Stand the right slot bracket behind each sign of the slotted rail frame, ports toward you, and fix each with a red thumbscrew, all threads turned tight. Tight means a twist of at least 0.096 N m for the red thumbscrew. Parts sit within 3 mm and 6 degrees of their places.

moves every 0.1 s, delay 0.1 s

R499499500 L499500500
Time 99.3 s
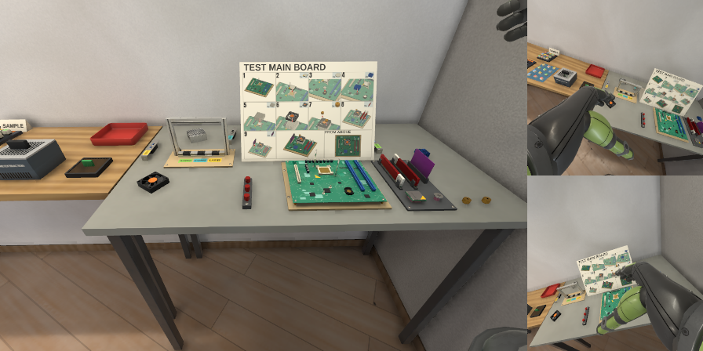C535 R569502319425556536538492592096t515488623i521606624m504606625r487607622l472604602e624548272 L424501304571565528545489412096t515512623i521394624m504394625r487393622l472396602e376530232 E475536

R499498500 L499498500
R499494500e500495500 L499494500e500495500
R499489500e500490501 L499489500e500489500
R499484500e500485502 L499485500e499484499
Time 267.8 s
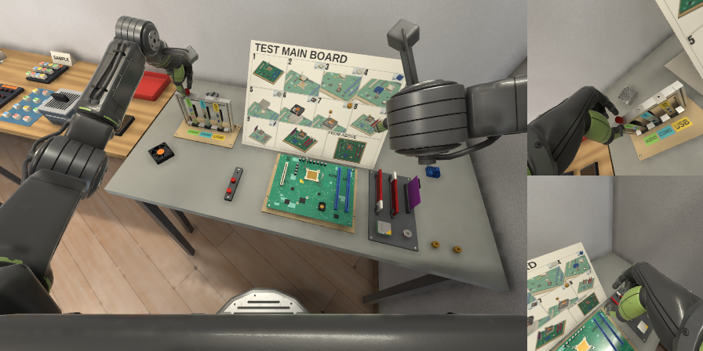C556 R562579330490583556597496523019t515523625i515570625m506544574r490540566l479539560e612521282 L445608401487599504474501404012t515472625i515434626m507456574r490460566l479461559e421579307 E500556

L503500497504500517500
L504500498505500517500
L504500498505500517500
L503500498504500517500
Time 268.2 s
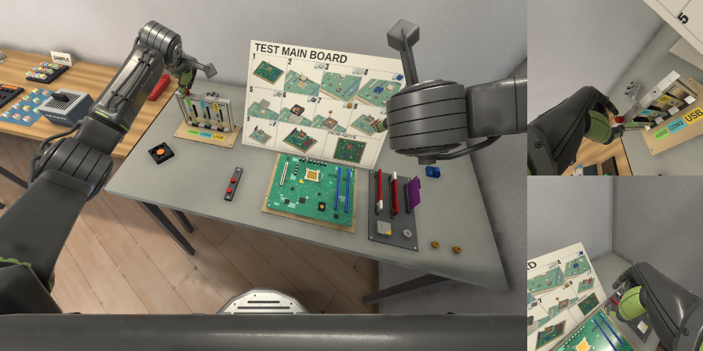C556 R562579330490582556597496523019t515523625i515570625m506544574r490540566l479539560e612521282 L445608401466593511473501404012t515472625i515434626m507456574r490460566l479461559e422580307 E500556

L503501498504500517500
L503501498504500516500
L503501497504500516500
L502500498504501515500
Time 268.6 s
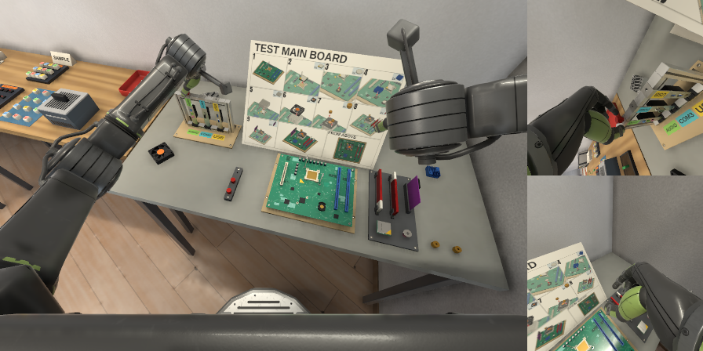C556 R562579330490583556597496523019t515523625i515570625m506544574r490540566l479539560e612521282 L446608401444581516473501404012t515472625i515434626m507456574r490460566l479461559e425581307 E500556

L501500498504501512500
L500500498502500507500
L500500498501500504500
L499499499
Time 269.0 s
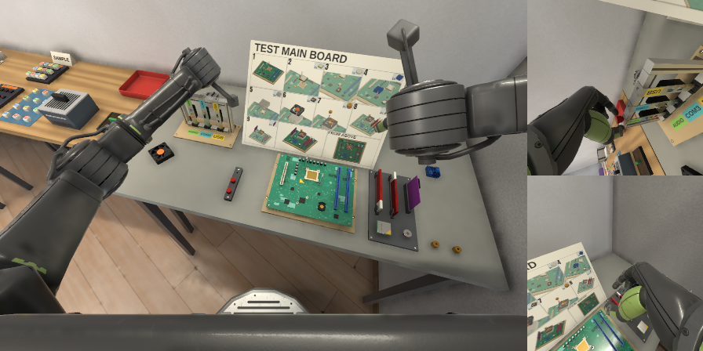C556 R562579330490582556597496523019t515523625i515570625m506544574r490540566l479539560e612521282 L446609401432571520472501404012t515472625i515434626m507456574r490460566l479461559e427582307 E500556

hold
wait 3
L499499499500499500500
L499500500
L499500500499499500500
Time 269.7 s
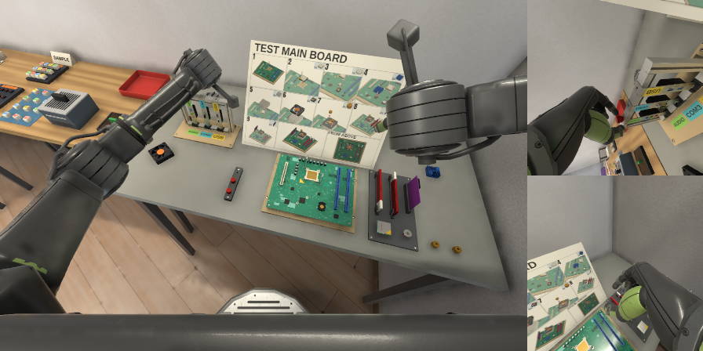C556 R562579330490582556597496523019t515523625i515570625m506544574r490540566l479539560e612521282 L446609401432570520473501404012t515472625i515434626m507456574r490460566l479461559e427582307 E500556

L499500500
hold
hold
Lt500494500i500506500
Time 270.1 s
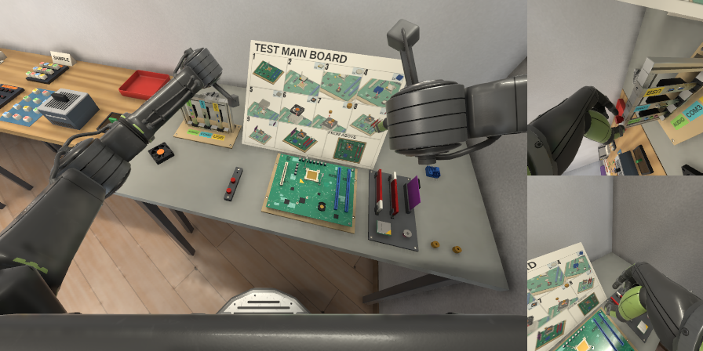C556 R562579330490582556597496523019t515523625i515570625m506544574r490540566l479539560e612521282 L446609401432571518474500403012t515472625i515434626m507456574r490460566l479461559e428582307 E500556

hold
Lt500494500i500507500
Lt500495500i501507500
Lt500499500i500504500
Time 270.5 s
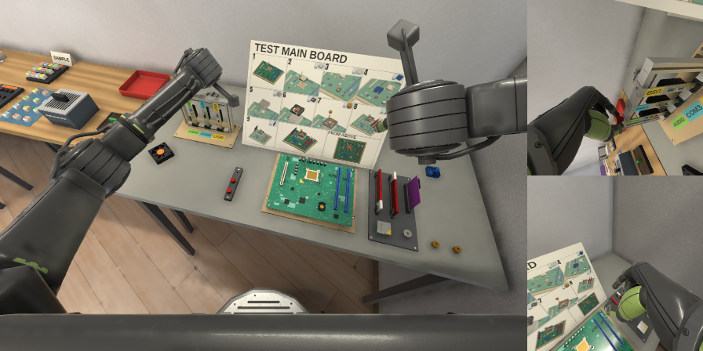C556 R562579330490582556597496523019t515523625i515570625m506544574r490540566l479539560e612521282 L446609401432571518474500404004t515467625i515440626m507456574r490460566l479461559e428582308 E500556

Lt501487496i502514495m500500499r500500499l500500499
Lt503475489i505525488m500500497r500500497l500500497
Lt505466483i507533481
L500499498500501500500t504468484i506531482m500500497r500500497
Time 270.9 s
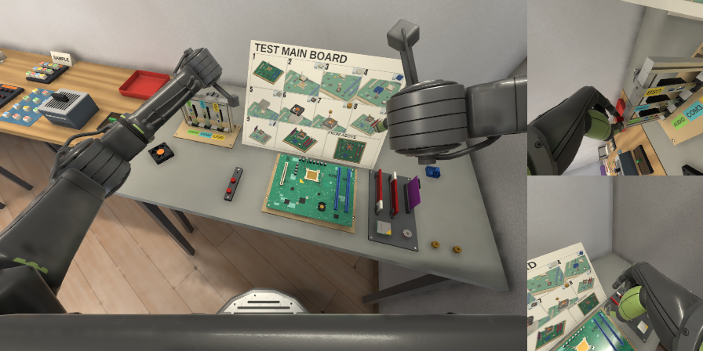C556 R562579330490583556597496523019t515523625i515570625m506544574r490540566l479539560e612521282 L445609401431570518474500403000t515465624i516442626m507456572r490460564l479461558e428582307 E500556

L500498498500504500500t504467484i507532482m500500497r500500497l501499497
L500498498500508499500t504468485m500500497
L500498497500513499500m500500497r500500497
L500498497500517500500m500500497r500500497l500500498
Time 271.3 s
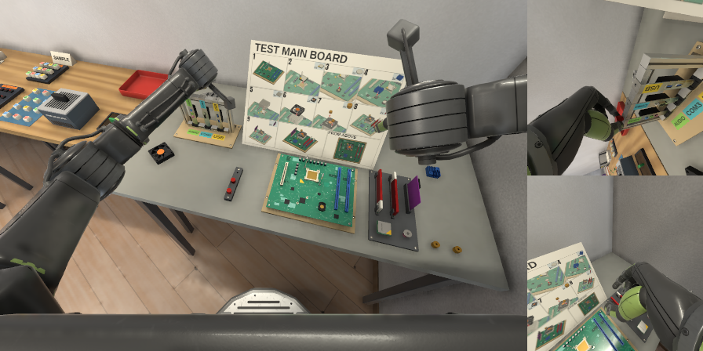C556 R562579329490583556597496523019t515523625i515570625m506544574r490540566l479539560e612521282 L445609401434571526463500407000t515464624i516442625m507456568r490460560l479460554e423583305 E500556

L499499497500519500500
L499499496500519500500m500500497r500499498l500500498
L499498497500519500500
L499499497500519499500e478495491
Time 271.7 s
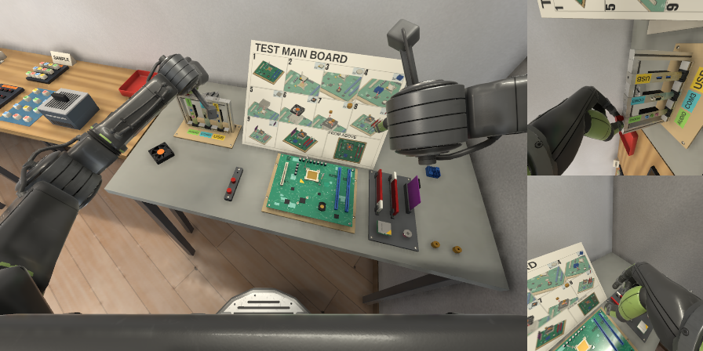C556 R562579330490582556597496523019t515523625i515570625m506544574r490540566l479539560e612521282 L445609401442570541442500419000t516464624i516442625m507456565r491460558l479460552e416584302 E500556

L499499497500519499500i507533483m500499498r499499499l500499499
L499499497500519500500
L499499497500519500500
L499499497500519500500t502469485i507534482r500499499l500499499
